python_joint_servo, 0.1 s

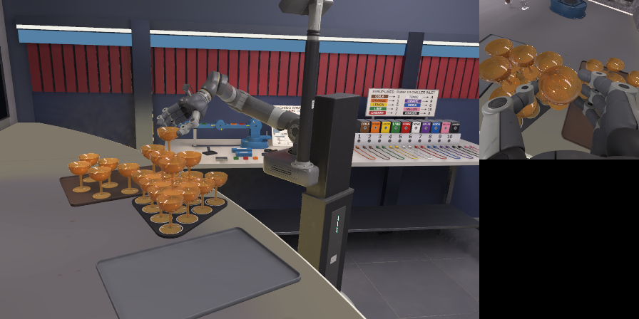R joints -2 79 115 120 101 -69 -35, 223 595 264, -7 82 -57, 100 8 1, 75, tips 0 -49 176, 30 42 178, 0 50 178, -30 42 178. Torso joints 779. Base. Camera -957 1402 575, 68 -67 -29, -69 -72 3
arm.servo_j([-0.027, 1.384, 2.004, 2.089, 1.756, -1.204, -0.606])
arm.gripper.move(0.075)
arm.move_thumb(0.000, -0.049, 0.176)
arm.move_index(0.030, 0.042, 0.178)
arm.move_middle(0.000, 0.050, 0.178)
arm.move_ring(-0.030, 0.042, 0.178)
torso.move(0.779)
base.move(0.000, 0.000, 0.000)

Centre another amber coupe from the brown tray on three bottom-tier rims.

arm.servo_j([-0.074, 1.403, 2.013, 2.110, 1.792, -1.186, -0.668])
arm.gripper.move(0.060)
arm.move_thumb(0.000, -0.046, 0.176)
arm.move_middle(0.000, 0.044, 0.177)
torso.move(0.778)
